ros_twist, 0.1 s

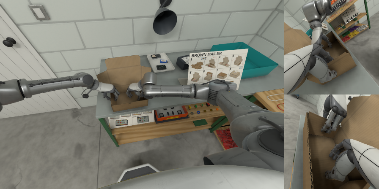R 623 -73 798, 1 -1 -100, 65 76 0, 45, tips 13 18 134, 25 80 134, 7 78 135, -11 45 65. L 616 73 830, 0 -9 -100, -2 100 -9, 15, tips 16 -35 133, 25 -66 135, 6 -66 135, -12 -49 63. Base. Head -13 51. Camera 126 -17 1442, 61 -14 -78, -23 -97 0

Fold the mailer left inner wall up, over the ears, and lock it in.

right_twist: {linear: {x: 0.000, y: 0.000, z: 0.000}, angular: {x: 0.00, y: 0.00, z: 0.00}}
right_gripper: {position: 0.030}
right_thumb: {thumb_x: 0.000, thumb_y: 0.000, thumb_z: 0.000}
right_index: {index_x: 0.000, index_y: 0.000, index_z: 0.000}
right_middle: {middle_x: 0.000, middle_y: 0.000, middle_z: 0.000}
right_ring: {ring_x: 0.000, ring_y: 0.000, ring_z: 0.000}
left_twist: {linear: {x: -0.001, y: 0.003, z: -0.001}, angular: {x: -0.25, y: 0.00, z: -0.03}}
left_gripper: {position: 0.000}
left_thumb: {thumb_x: 0.000, thumb_y: 0.000, thumb_z: 0.000}
left_index: {index_x: 0.000, index_y: 0.000, index_z: 0.000}
left_middle: {middle_x: 0.000, middle_y: 0.000, middle_z: 0.000}
left_ring: {ring_x: 0.000, ring_y: 0.003, ring_z: -0.011}
cmd_vel: {linear: {x: 0.000, y: 0.000}, angular: {z: 0.00}}
head: {pan: 0.00, tilt: 0.00}
